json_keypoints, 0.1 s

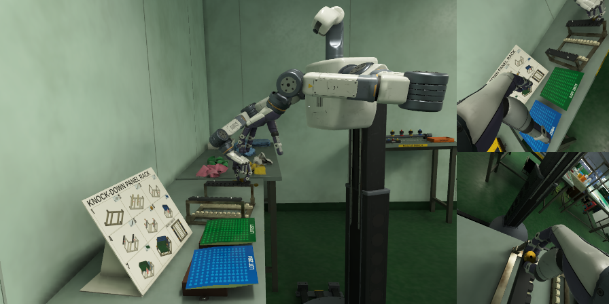R 389 -244 954, 0 -1 -100, -84 54 -1, 18, tips 15 30 124, 25 62 125, 5 63 125, -10 41 62, -21 39 55. L 477 294 1174, 0 -1 -100, -64 77 0, 96, tips 15 12 123, 21 -106 124, 4 -106 125, -13 -107 122, -28 -104 102. Base. Camera 816 1234 1336, -24 -96 -16, -97 25 -5
{"right": {"points": [388.8, -243.4, 1073.7, 405.1, -254.4, 953.8, 373.4, -234.2, 953.5], "thumb": [14.6, 30.0, 123.8], "index": [24.7, 62.4, 124.9], "middle": [5.5, 62.8, 124.6], "ring": [-9.9, 40.6, 61.7], "little": [-20.7, 39.3, 55.5]}, "left": {"points": [476.6, 294.9, 1294.1, 439.6, 338.8, 1173.8, 513.9, 249.7, 1174.4], "thumb": [15.1, 12.0, 123.1], "index": [21.1, -105.7, 124.2], "middle": [4.0, -106.2, 125.3], "ring": [-12.5, -106.9, 121.5], "little": [-28.1, -104.4, 102.2]}, "base": [0.0, 0.0, 0.000]}

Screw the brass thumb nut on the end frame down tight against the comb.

{"right": {"points": [388.7, -242.6, 1073.5, 393.9, -253.2, 953.5, 383.2, -232.8, 953.4], "thumb": [17.6, 54.0, 114.8], "index": [21.6, 50.4, 120.5], "middle": [5.5, 51.8, 120.1], "ring": [-9.9, 40.6, 58.7], "little": [-20.4, 39.3, 54.3]}, "left": {"points": [476.5, 294.8, 1294.1, 439.4, 338.7, 1173.9, 513.7, 249.6, 1174.4]}, "base": [0.0, -0.1, 0.000]}
